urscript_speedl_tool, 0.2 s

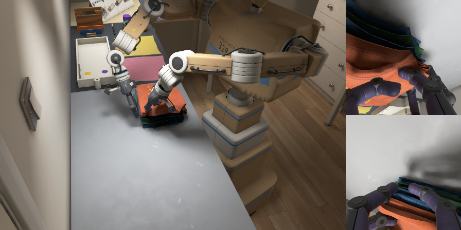R -124 767 910, 34 87 -37, -12 42 90, 16, tips 0 -16 146, 0 16 146. L -66 739 908, -33 88 33, -71 0 -71, 0, tips 0 -1 146, 0 -11 108. Base. Camera 1584, 2 65 76, 100 -4 0

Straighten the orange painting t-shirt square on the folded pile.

speedl(in_tool([-0.003, -0.002, 0.002, 0.00, 0.00, 0.00]), a=5) # right
rq_move(224) # right
set_thumb([0.000, 0.000, 0.000]) # right
set_index([0.000, 0.000, 0.000]) # right
speedl(in_tool([0.000, 0.000, 0.000, 0.00, 0.00, 0.00]), a=5) # left
rq_move(254) # left
set_thumb([0.000, 0.000, 0.000]) # left
set_index([0.000, 0.000, 0.000]) # left
set_base([0.000, 0.000, 0.00])
